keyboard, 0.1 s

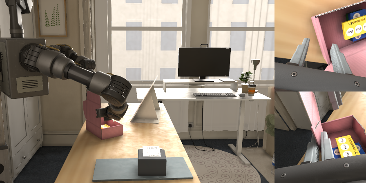R -213 450 1567, -53 26 81, 84 4 54, 6. L -259 482 1776, 23 96 -17, 8 -19 -98, 44. Base. Camera 603, 0 20 98, 100 0 0

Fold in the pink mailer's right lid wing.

R> x6 L> a2 r6 w5 k1 e6 l3
